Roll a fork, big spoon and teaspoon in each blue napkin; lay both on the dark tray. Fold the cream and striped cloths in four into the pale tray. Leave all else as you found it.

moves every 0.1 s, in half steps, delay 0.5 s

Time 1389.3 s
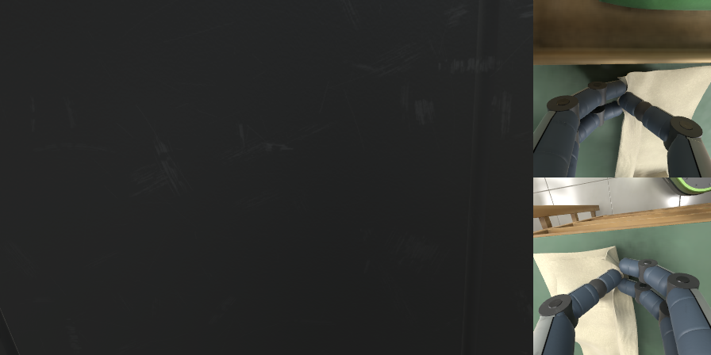C521 R478649428513598513430519431000t500490644i512506645m488502646e524593352 L434649469514598513570481569000t500506642i512495645m488494644e434595365

hold
hold
hold
Rt500503499i500499500m500497499 Lt500493497i500508496m500505498
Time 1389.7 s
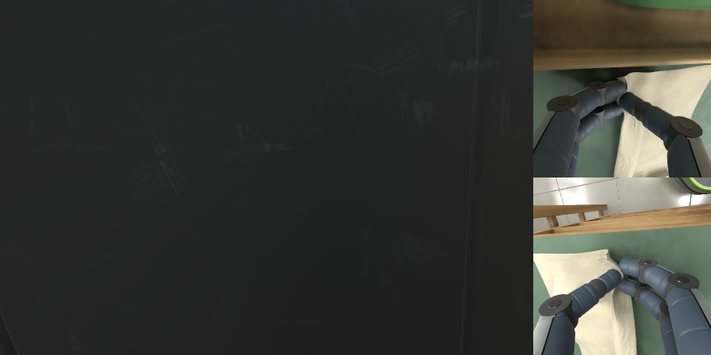C521 R477651426519597518431526433000t500490644i512506645m488502646e522592351 L433651467519596518569473568000t500506642i512495645m488494644e433596362

Rt500498500i500505501m500505500 Lt500501500i500500499m500498500
Rt500493502i500510502m500513501 Lt500510503i500491501m500491502
Rt500491502i500511502m500515501 Lt500513503i500487501m500488502
Ri500508501m500513501 Lt500512503
Rm500507500 Lt500506501
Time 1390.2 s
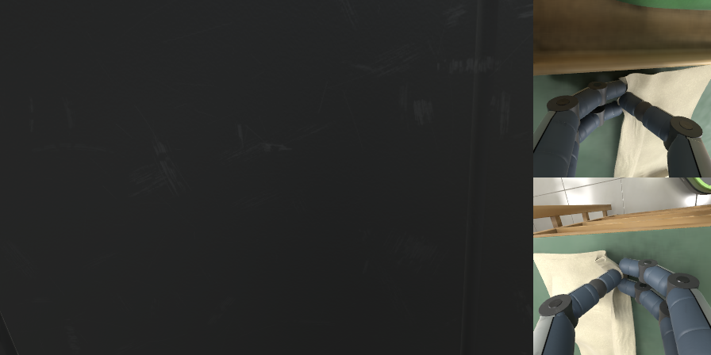C521 R476652426521596520432529433000t500490644i512506645m488502646e521592351 L433652467521596520568471567000t500506642i512495645m488494644e433596361

hold
hold
hold
hold
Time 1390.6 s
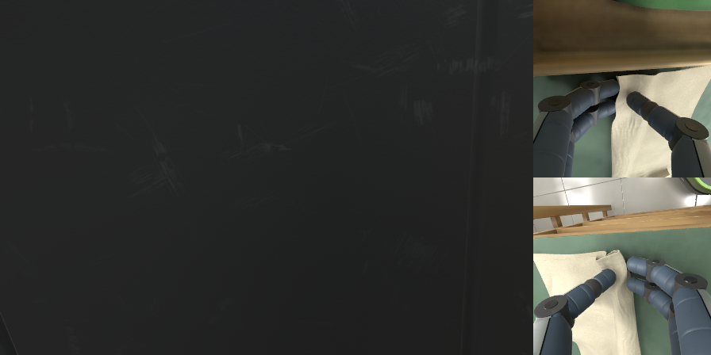C521 R476652426521596520432529433014t500484645i512515647m488514647e521592351 L432652467521596520568471567013t500515645i512486646m488486646e433596361

R500498496 L500496496
R495496491503500501500 L495494491501500502500
R490492487 L490490487
R486486483499500503500 L486486483499500503500
R486478483496500505500 L486478483497500506500
R489468485493500508500 L488468486493500508500
R494462490491500509500 L495462491491500509500
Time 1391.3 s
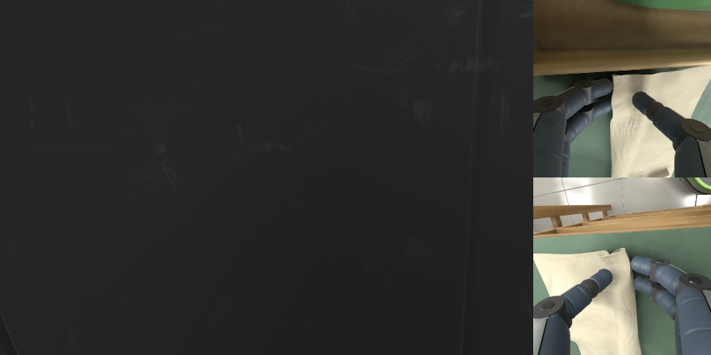C521 R476652426521596520432529433019t500481646i512518647m488518646e521592351 L432651467521596520568471567020t500519646i512482646m488482647e433596361

R500458496491500509500 L501458497491500509500
R505458502490500508500 L505458502491500509500
R512460505492500507500 L510458506493500508500
R516460512493500508500 L516460512493500508500
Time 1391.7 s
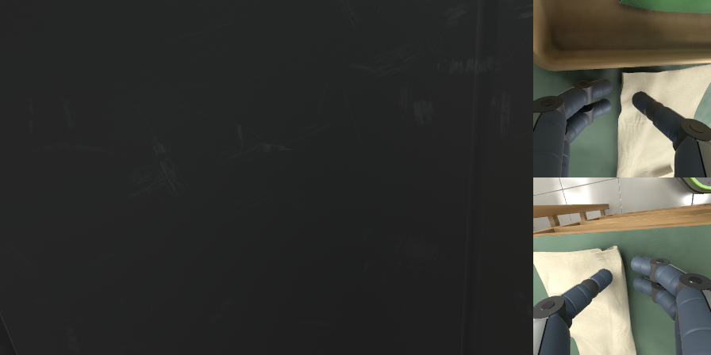C521 R474649424520596520431528433019t500481646i512518647m488518646e521592351 L430649465519596519569473567020t500519646i512482646m488482647e433597360

R519462514493500508500 L520460516492500507500
R525464520493500508500 L523462521492500507500
R529466523492500507500 L529464523492500507500
R529470523494500506500 L529470523493500508500
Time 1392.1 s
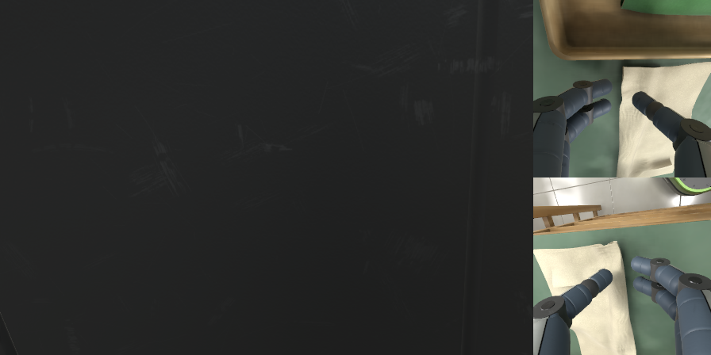C521 R474643423515598515430521432019t500481646i512518647m488518646e522593350 L430643465514598515570479568020t500519646i512482646m488482647e433596361

R526476522496500505500 L528476521
R520482516497500504500 L520482516497500504500
hold
hold
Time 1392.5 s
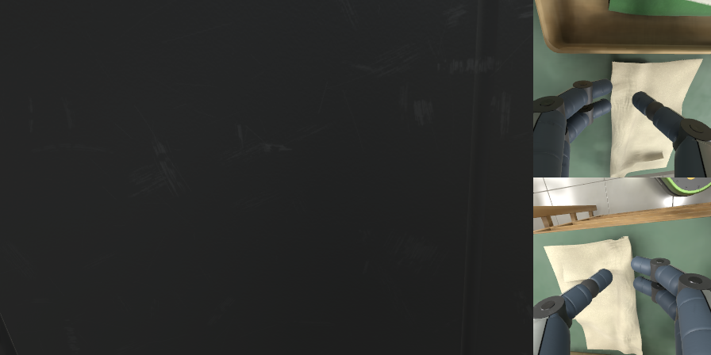C521 R476637426510599511429515431019t500481646i512518647m488518646e523593352 L432637467511599511571485569020t500519646i512482646m488482647e434595365

hold
hold
B501498502
B503493508
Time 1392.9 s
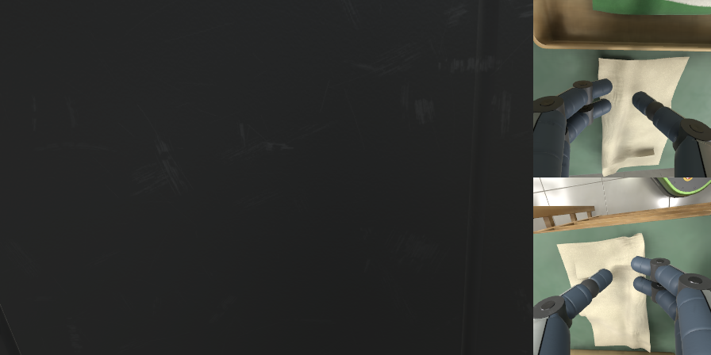C521 R480634429508599508429511431019t500481646i512518647m488518646e525593353 L436634471507599508571489569020t500519646i512482646m488482647e434594370

B507484517
B512475527
B516467537
B520460545
B523454553
